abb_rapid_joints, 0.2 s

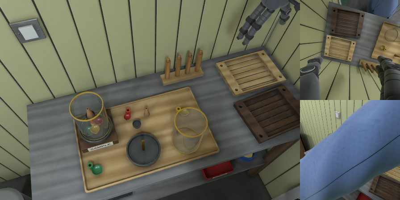R joints -28 139 20 86 -74 43 23, 750 -602 346, 0 0 -100, 0 100 0, 152, tips 0 -92 177, 15 90 178, -15 90 178. Torso joints 573. Base. Camera 324 74 982, 47 -24 -85, -47 -88 -1
MoveAbsJ [-27.8,138.8,19.5,85.7,-74.4,42.7,22.6], vmax, fine, tool0;
g_MoveTo 152.3;
Set_thumb [0.0,-91.8,176.7];
Set_index [15.2,90.1,178.2];
Set_middle [-15.2,90.1,178.2];
Set_torso [572.8];
Set_base [0.0,0.0,0.0];

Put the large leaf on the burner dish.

MoveAbsJ [-27.8,138.9,19.6,85.7,-74.5,42.7,22.6], vmax, fine, tool0;
Set_thumb [0.0,-91.7,176.7];
Set_base [-7.2,4.9,3.3];
